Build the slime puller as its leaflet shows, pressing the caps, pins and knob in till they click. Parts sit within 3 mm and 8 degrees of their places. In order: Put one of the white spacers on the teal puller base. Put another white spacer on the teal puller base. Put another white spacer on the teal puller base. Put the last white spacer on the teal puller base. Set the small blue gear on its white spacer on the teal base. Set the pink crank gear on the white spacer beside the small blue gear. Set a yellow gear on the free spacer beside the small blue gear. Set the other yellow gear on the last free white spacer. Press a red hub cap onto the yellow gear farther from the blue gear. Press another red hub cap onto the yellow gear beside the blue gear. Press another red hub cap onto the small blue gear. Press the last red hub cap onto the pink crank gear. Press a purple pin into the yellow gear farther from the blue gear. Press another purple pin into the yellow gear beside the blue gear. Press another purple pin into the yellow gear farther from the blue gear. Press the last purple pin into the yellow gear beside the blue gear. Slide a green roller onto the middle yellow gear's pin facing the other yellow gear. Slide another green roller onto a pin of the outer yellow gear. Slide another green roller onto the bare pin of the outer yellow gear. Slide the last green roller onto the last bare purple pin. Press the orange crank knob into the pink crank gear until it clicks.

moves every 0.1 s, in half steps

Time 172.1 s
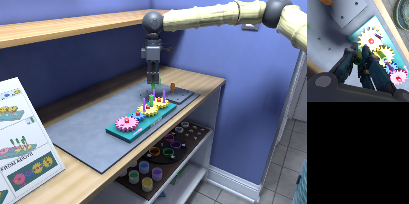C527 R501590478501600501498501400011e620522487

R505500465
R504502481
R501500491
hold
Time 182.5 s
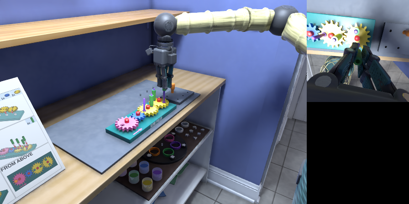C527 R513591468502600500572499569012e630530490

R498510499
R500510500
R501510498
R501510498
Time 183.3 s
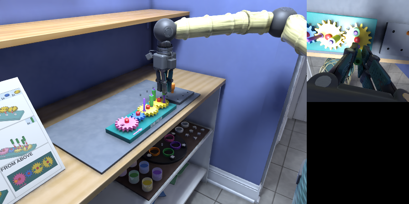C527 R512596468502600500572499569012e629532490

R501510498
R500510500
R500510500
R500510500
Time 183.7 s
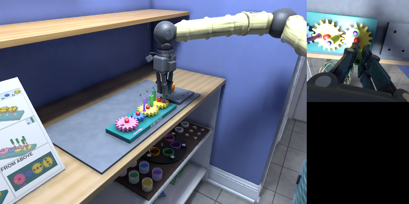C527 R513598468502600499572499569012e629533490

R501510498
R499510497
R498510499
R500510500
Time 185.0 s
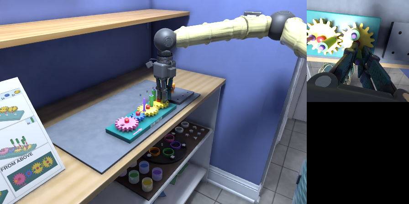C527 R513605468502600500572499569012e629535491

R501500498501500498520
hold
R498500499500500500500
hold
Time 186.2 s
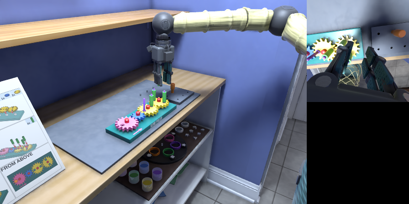C527 R511592482502600499588499548032e630530490

R491530591503542499500
R490534588503544499500
R490538588502544501500e489524505
R492540589502544501500
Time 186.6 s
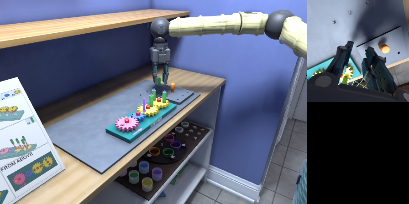C527 R509600502502600499599499516032e627534491

R492542589502544501500
R493540588503542502500
R494538583503534502500
R494534576502528501500
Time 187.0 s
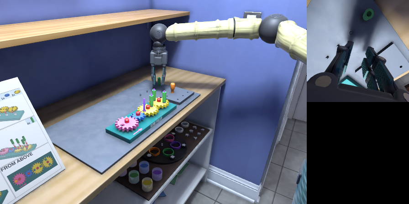C527 R508609521501600499599499487032e623538491

R494530561503520499500
R494520544503512499500
R497512525502508501500
hold
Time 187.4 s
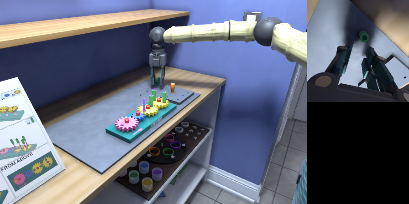C527 R507613530501600499598499478032e619541491

hold
R498498499
hold
R502502508
R506506526
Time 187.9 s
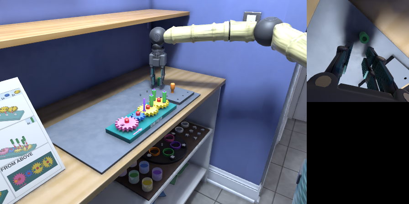C527 R507613530501600500598499478032e619541491

R508510537
R507510536
R507508529
R505504521503498499500
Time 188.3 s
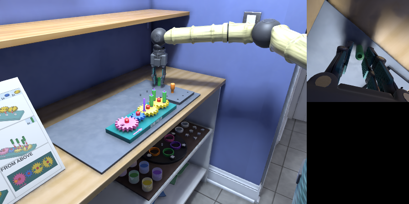C527 R508615538501600500598499478032e617543491

R502502511
hold
hold
hold
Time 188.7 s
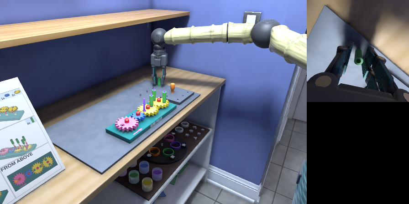C527 R509616540501600501598499479032e617543491

R503498499500502500500
hold
hold
hold
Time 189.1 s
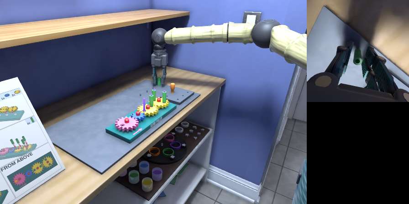C527 R509616540501600500598499478032e617543491

R499500497500500500468
hold
hold
R500498500
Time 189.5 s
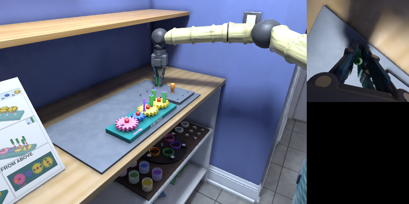C527 R509616540501600500598499478011e617543491

hold
hold
R499492497
R499478497
R498474499
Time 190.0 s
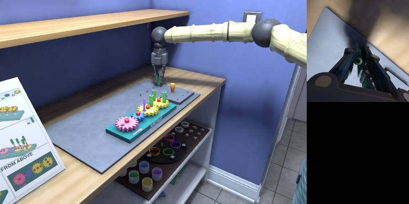C527 R509613540501600500598499478011e617542491

R498480499
R496488481
R496490446
R492488417
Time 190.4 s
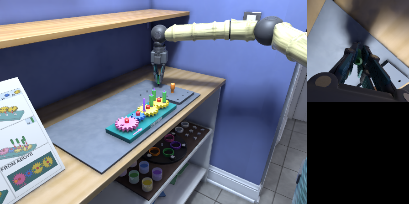C527 R509611535501600501598499478011e619540491

R487484402e519490501
R486482396e514490500
R485478398e508486498
R483470398e499482497
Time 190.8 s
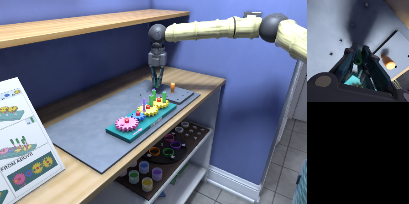C527 R506607513500600502598500478011e623537491

R480464399
R477460402
R475456405
R474452407
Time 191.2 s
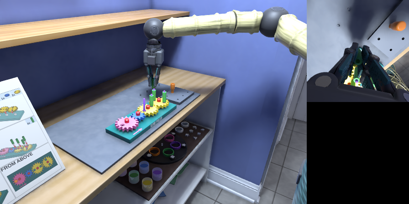C527 R501597489500600501598500478011e621531489

R474452407
R475460405
R477472402
R480486402e468488490
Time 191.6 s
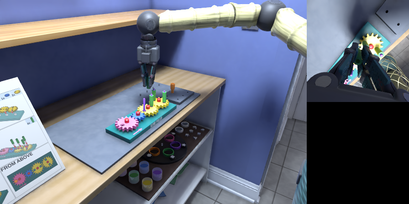C527 R496590471500600501598500478011e614525487

R481496407e470494491
R485502419e471496492
R489502434
R493502454
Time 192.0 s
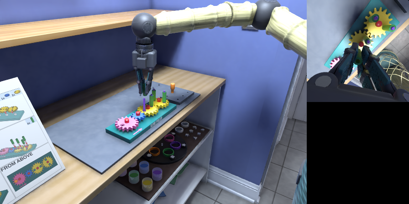C527 R493590452500600501598500478011e608524485

R495502472
R497502486
hold
hold
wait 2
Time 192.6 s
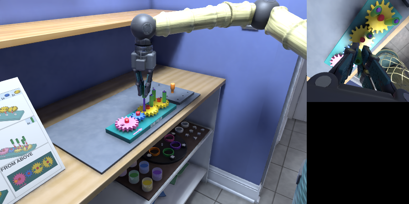C527 R492590449500600501598500478011e606523484

R498504499
R499506497
R499510497
R500510500
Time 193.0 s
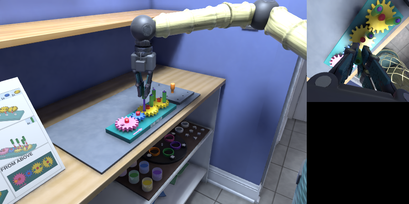C527 R492591449500600501598500478011e606524484

R500510500
R500510500
R500510500
R501510498
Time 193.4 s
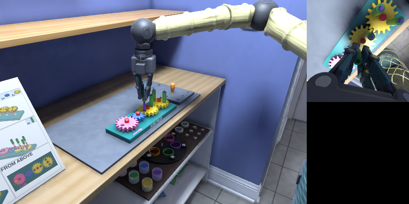C527 R492594449500600501598500478011e606525484

R499510497
R498510499
R500510500
R500510500
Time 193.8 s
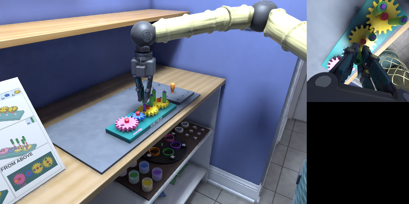C527 R492596449500600501598500478011e606526485

R500510500
R498510499
R498510499
R500510500
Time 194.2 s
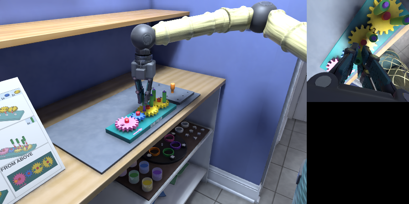C527 R492598449500600501598500478011e605527485

R500510500
R500510500
R501510498
R501512498
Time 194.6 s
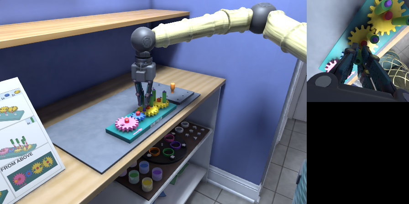C527 R492601449500600501598500478010e605527485

R500512500
R498510499
R498510499
R501508498
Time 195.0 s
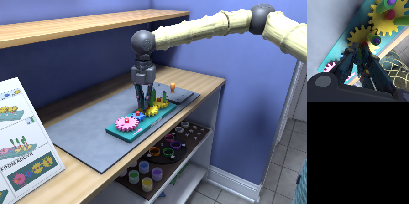C527 R492604449500600501598500478010e605529485

R501506498
R500504500
hold
hold
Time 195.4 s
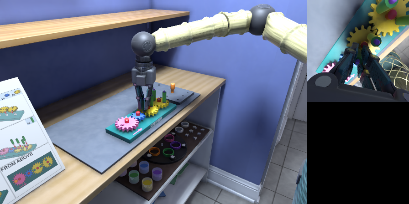C527 R492605449500600501598500478010e605529485

R498500499500500500526
hold
hold
hold
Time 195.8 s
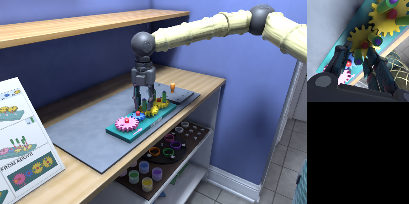C527 R492605449500600501598500478037e605529485

R501496498
R501484498
R501466498
R503442502
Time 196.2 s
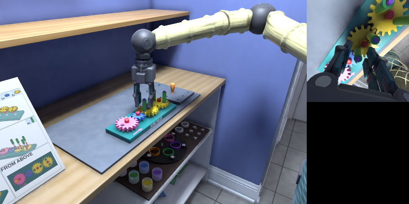C527 R492601449500600501598500478037e605527485

R508426513
R523436540e534484504
R538460568e553500512
R549480587e569508516
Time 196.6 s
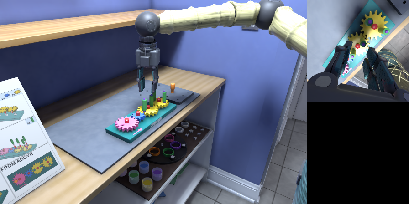C527 R497588458500600501598500478037e613524486

R553494592e567514515
R554500595
R552500594
R552502594
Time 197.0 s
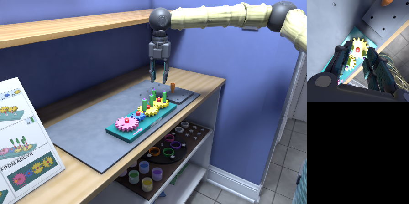C527 R507587476500600500598500478037e628527489

R552506594
R552514594
R550522590
R543534575e537528506
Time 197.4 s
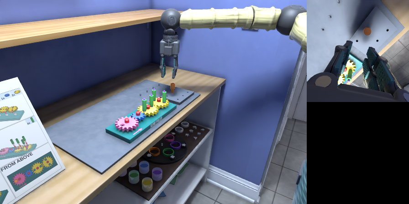C527 R520591500500600500598500478037e639530490

R532544559
R519544535
R509536516
R503520502
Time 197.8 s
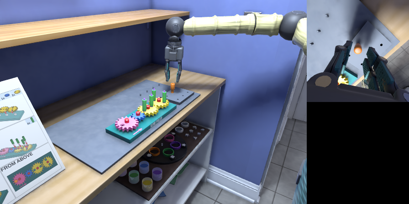C527 R525599508501600500598499478037e643535491

hold
hold
hold
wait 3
R497498498
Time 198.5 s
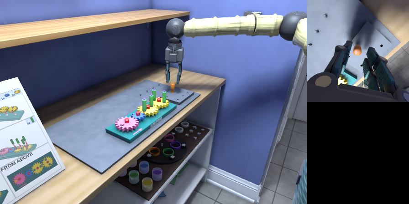C527 R525601509501600501598499478037e643535491

hold
hold
hold
R501516498
R499530497
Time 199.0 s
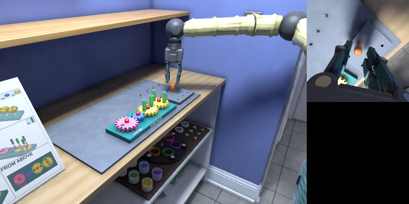C527 R525602508501600501598500478037e643536491

R498534499
R500530500500498500500
R501524498
R501514498
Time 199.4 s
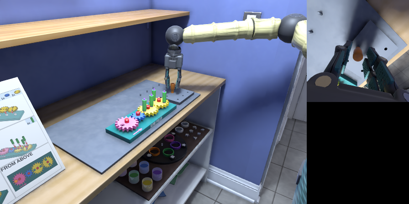C527 R525608508501600500598499479037e643538492

R498506499
hold
hold
hold
R500498500500500500463
